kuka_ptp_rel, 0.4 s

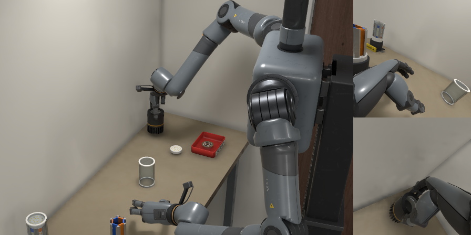R joints 70 67 -119 86 50 -51 134, 568 -477 100, -1 3 -100, 36 -93 -3, 59, tips 17 9 124, 27 84 125, 6 85 124, -14 43 57. L joints -20 29 -29 95 -137 -3 -135, 418 64 73, 37 -78 -51, -90 -43 0, 80, tips 17 2 123, 28 -95 124, 6 -95 124, -13 -40 67. Torso joints 817. Camera 0 1388 1198, 22 -84 -50, -96 -26 3

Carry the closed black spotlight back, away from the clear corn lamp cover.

R: PTP_REL {A1 -2.24, A2 -2.34, A3 0.34, A4 -3.63, A5 -0.06, A6 1.67, A7 0.19}
R: GRIP(44.2)
R: SET_thumb({thumb_x -0.7, thumb_y 0.8, thumb_z -1.0})
L: PTP_REL {A1 0.05, A2 -0.56, A3 0.20, A4 -0.15, A5 -0.18, A6 0.40, A7 -0.33}
